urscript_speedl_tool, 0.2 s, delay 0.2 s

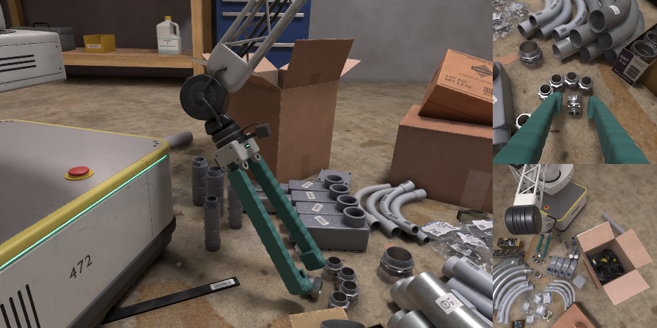R 131 491 594, 51 81 -29, -48 0 -87, 60. Camera 545, 1 39 92, 100 -2 0

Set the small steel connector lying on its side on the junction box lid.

speedl(in_tool([0.000, 0.003, 0.026, 0.01, 0.00, -0.02]), a=5)
rq_move(228)
